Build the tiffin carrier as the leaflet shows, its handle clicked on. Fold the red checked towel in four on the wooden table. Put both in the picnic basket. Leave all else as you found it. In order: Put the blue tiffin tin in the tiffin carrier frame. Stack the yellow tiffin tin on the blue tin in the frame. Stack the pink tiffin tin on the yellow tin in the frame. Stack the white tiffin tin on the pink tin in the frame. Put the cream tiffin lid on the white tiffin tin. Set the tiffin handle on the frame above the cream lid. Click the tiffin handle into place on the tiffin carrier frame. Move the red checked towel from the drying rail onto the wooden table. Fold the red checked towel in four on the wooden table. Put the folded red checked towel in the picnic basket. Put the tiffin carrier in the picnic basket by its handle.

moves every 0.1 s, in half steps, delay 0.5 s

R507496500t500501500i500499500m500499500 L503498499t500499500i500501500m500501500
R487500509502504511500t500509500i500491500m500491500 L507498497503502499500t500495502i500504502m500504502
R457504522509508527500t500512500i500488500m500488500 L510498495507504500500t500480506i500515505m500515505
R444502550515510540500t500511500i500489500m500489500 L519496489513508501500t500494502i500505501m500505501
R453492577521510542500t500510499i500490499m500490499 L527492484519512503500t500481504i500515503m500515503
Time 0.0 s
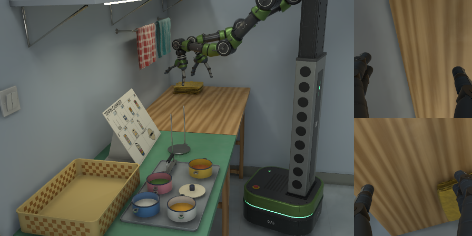C520 R538649897500600500416500554126t500425646i512574647m488574647e605568896 L491649879460588526574548453126t500575645i512426647m488426647e573591826

R472476603526508541500t500511500i500489500m500489500 L535478479526514507500t500468502i500525503m500525503
R490462619531510541500t500511500i500489500m500489500 L537460479527514513500t500503499i500498499m500498499
R507446626531510544500t500512500i500488500m500488500 L539442480526512519500t500496499i500504500m500504500
R524436625531510544500t500511500i500489500m500489500 L538428482524508525500t500527494i500481495m500481495
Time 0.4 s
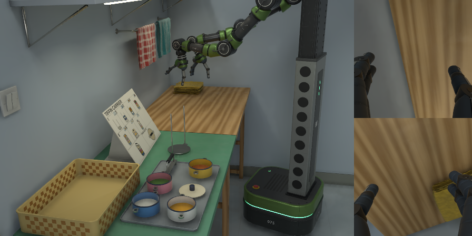C520 R531650900489599504418488557109t500436646i512562647m488562647e607571896 L492649878460587529573549453110t500563650i512435650m488435650e575593824

R538422619531510544500t500511500i500489500m500489500 L535418482521504530500
R546414610531508544500t500511500i500488500m500488500 L534410484518500531500i500487496m500487496
R557404600529508544500t500501500i500499500m500499500 L533404486516498531500t500506497
R566400590530506543500t500512498i500490499m500490499 L534400484514496533500
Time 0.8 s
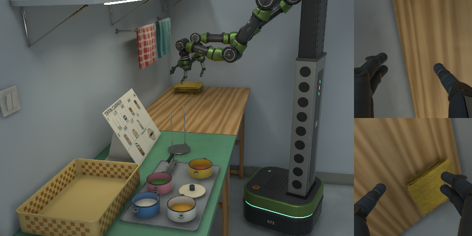C520 R527645919466592521428460557083t500449646i512549647m488549647e618585900 L497643875458579545566561456092t500553651i512444651m488444651e584602816

R576396577528504542500t500504500i500496500m500496500 L534400484513494532500
R584394566528502537500t500513498i500490499m500490499 L535402482514492530500
R593394555528500534500t500526492i500479495m500479495 L535402479513490527500
R601394543527498532500t500499500i500501500m500501500 L536404478513490527500
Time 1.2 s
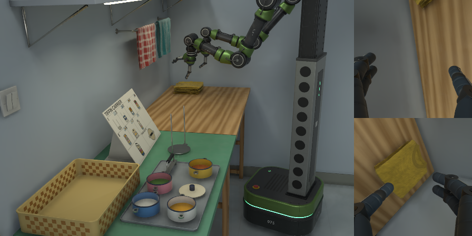C520 R534631939446575538444434550060t500461646i512537647m488537647e634598902 L502628872446565554554576463122t500571646i512431647m488431647e594608810

R605396532527496529500t500491502i500506501m500506501 L536402478513488527500
R609396520526494526500 L537404476513488527500
R608402510526492522500 L539408475514488526500
R604410500526490519500 L538414474514490523500
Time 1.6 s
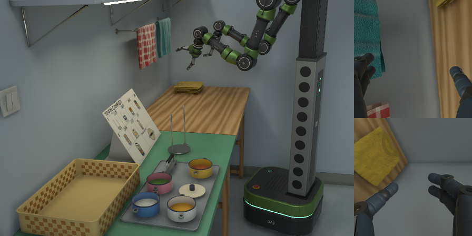C520 R547613952432554549462416539035t500475643i512527646m488527646e649606901 L508611870434549556540587471123t500571645i512430647m488430647e603611806

R586426496522492514500 L531430477511492519500
R564446493515494510500 L522448484509494513500
R538468493508496505500 L514472490505496508500
hold
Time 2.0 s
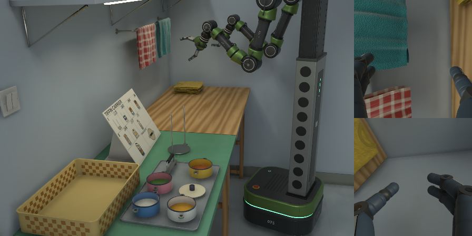C520 R562597956424537553474407526048t500467645i512532646m488532646e660611899 L512597866424536555529593480124t500571645i512430647m488430647e607613804

hold
hold
hold
hold
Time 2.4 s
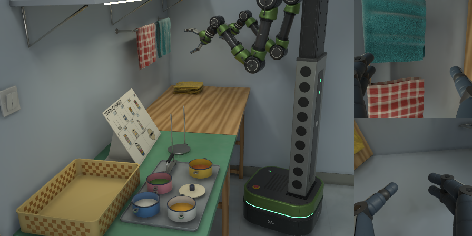C520 R577584955419524553480403513050t500466645i512533646m488533646e671614895 L518584862418524553520597487124t500571645i512430647m488430647e612614802

hold
hold
R504498498 L504496498
hold
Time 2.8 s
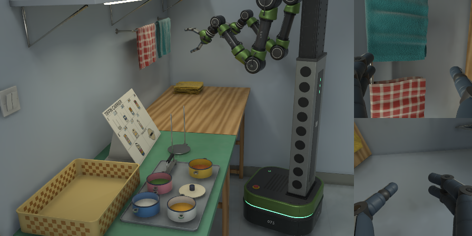C520 R577584955418523553480403513050t500466645i512533646m488533646e671614895 L517584862418523553519597487124t500571645i512430647m488430647e612614802

hold
hold
hold
B498502500
B492508500
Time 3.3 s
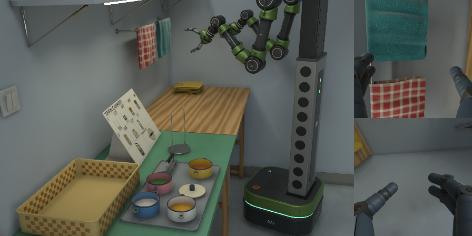C520 R578583955418523553481403513050t500466645i512533646m488533646e671614895 L518584862418523553519597487124t500571645i512430647m488430647e612614801

B485517500
R504494491502500501500 B477526500
B470534500
B463541500
B459546500
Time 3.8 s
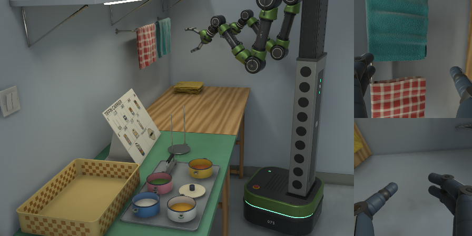C520 R578584955418523553480403513050t500466645i512533646m488533646e672614894 L518584862418523553519597487124t500571645i512430647m488430647e612614801

B456549500
B455550500
B454551500
B455550500
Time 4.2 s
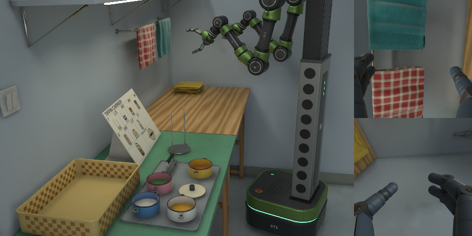C520 R581583936418523553481403513050t500466645i512533646m488533646e675614875 L521584843418523553519597487124t500571645i512430647m488430647e616614782

B457548500
B460544500
B465539500
B471532500
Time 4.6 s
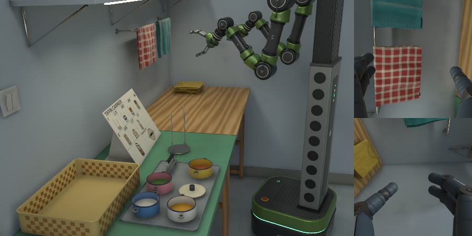C520 R585583912418523553481403512050t500466645i512533646m488533646e678614855 L525584819418523553519597487124t500571645i512430647m488430647e619614762

B479524500
B486516500
hold
B498504500
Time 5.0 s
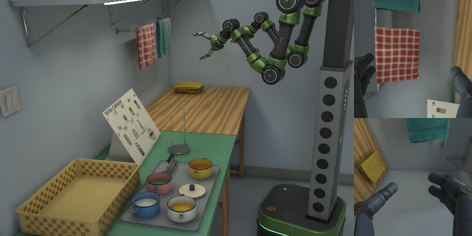C520 R589583883418523553481403512050t500466645i512533646m488533646e683614823 L529584790418523553519597488124t500571645i512430647m488430647e624614730

B498508501
B495517502
B492526504
B490534505
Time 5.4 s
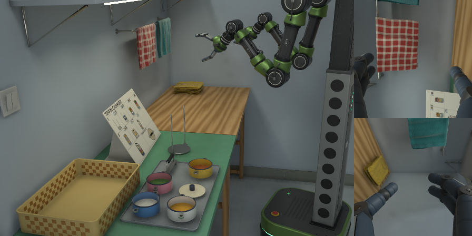C520 R591583873418523553481403512050t500466645i512533646m488533646e685614814 L531584780418523553519597488124t500571645i512430647m488430647e625614721

B488540506
B486546507
B484551508
B483556508
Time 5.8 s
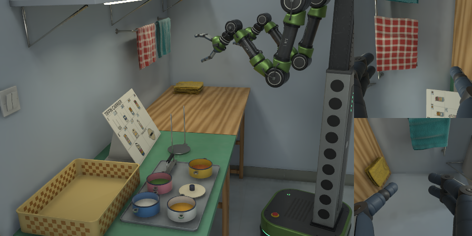C520 R589584872418523552481403513050t500466645i512533646m488533646e684614811 L530584779418523552519597487124t500571645i512430647m488430647e624614718

B482560508
B481564509
B480567510
B479569511
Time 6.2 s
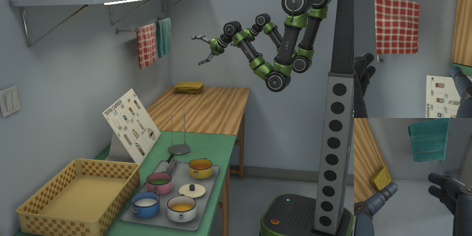C520 R581583847417523551481403512050t500466645i512533646m488533646e676614789 L523584753417523550520597488124t500571645i512430647m488430647e619614694

B478570510
B478571510
B479570510
B479569511
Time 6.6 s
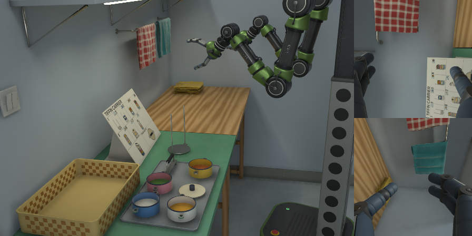C520 R571583818416523548480403512050t500466645i512533646m488533646e668614762 L516584723416523548520597488124t500571645i512430647m488430647e613614666

B480566510
R502500501 B481564509
B482560509
B483556508
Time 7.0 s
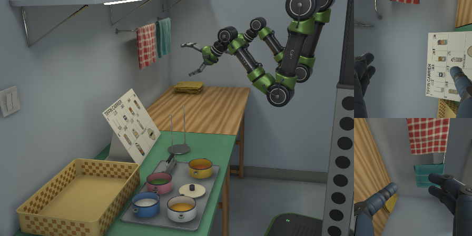C520 R561583785414523546480403511050t500466645i512533646m488533646e659614732 L509584687414523546520597489124t500571645i512430647m488430647e607614635

B485550507
B487544506
B488538506
B490532505
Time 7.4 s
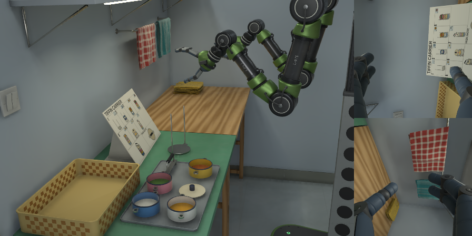C520 R552583754413523544480403510050t500466645i512533646m488533646e652614705 L502584655413523544521597490124t500571645i512430647m488430647e603614606

B493524504
B496517503
B498509501
hold
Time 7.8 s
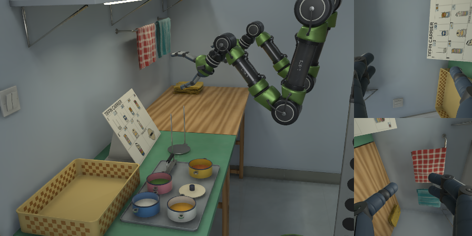C520 R546583732412523542479403510050t500466645i512533646m488533646e647614685 L499584632412523542521597490124t500571645i512430647m488430647e600614585

hold
hold
hold
hold
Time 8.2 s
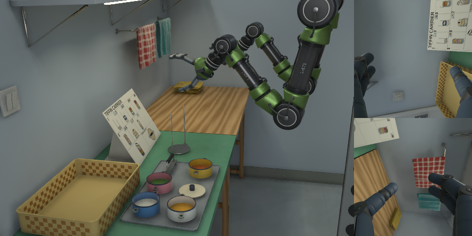C520 R544583723412523541479403509050t500466645i512533646m488533646e645614677 L497584623412523541521597490124t500571645i512430647m488430647e599614576

hold
hold
hold
hold
